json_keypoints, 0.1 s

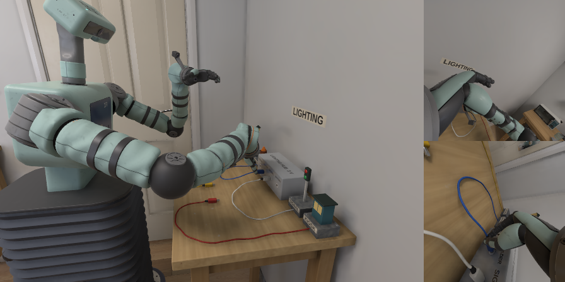R 619 -48 898, 49 0 -87, -1 100 0, 0, tips 18 32 105, 16 46 106, 6 38 53. L 428 -39 1227, -19 -97 -14, -98 19 0, 81, tips 13 10 103, 18 -89 104, 3 -89 105. Base. Camera 365 -728 1248, 13 94 -31, 99 -14 -2
{"right": {"points": [560.9, -48.1, 1003.1, 619.4, -57.6, 898.2, 619.2, -37.6, 898.3], "thumb": [17.7, 32.0, 104.7], "index": [15.7, 45.7, 105.9], "middle": [5.6, 37.6, 52.8]}, "left": {"points": [450.3, 77.8, 1243.1, 378.6, -29.5, 1226.3, 477.4, -48.4, 1226.7], "thumb": [12.7, 10.3, 103.3], "index": [17.8, -89.0, 104.3], "middle": [3.4, -89.5, 105.3]}, "base": [0.0, 0.0, 0.000]}

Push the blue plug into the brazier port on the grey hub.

{"right": {"points": [570.8, -50.1, 999.9, 629.7, -59.9, 895.3, 629.6, -39.9, 895.3], "thumb": [13.8, 46.4, 99.5], "index": [15.8, 32.1, 100.3], "middle": [5.6, 37.5, 52.7]}, "left": {"points": [452.7, 77.6, 1242.2, 381.0, -29.7, 1225.5, 479.8, -48.6, 1225.6]}, "base": [0.2, 0.0, 0.000]}
